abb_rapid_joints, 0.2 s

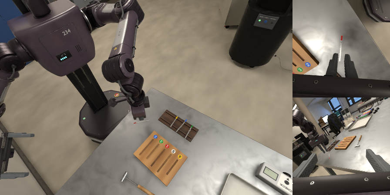R joints -14 48 42 111 -64 29 -106, 485 -336 169, 65 75 -10, 66 -63 -40, 110. L joints 107 7 -110 61 -83 24 -161, 584 56 54, 0 0 -100, -84 55 0, 14. Torso joints 574. Camera 883 -91 629, -50 32 -81, 66 74 -11
T_ROB_R: MoveAbsJ [-13.5,48.0,41.8,110.7,-64.0,29.3,-105.9], vmax, fine, tool0;
T_ROB_R: g_MoveTo 110.0;
T_ROB_L: MoveAbsJ [107.3,7.2,-109.8,60.9,-83.1,23.5,-161.1], vmax, fine, tool0;
T_ROB_L: g_MoveTo 13.9;
Set_torso [573.5];

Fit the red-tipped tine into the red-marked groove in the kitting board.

T_ROB_R: MoveAbsJ [-12.8,48.3,42.4,111.0,-64.5,29.1,-104.8], vmax, fine, tool0;
T_ROB_L: MoveAbsJ [108.1,7.0,-109.6,60.5,-83.8,24.1,-161.4], vmax, fine, tool0;
Set_torso [557.0];
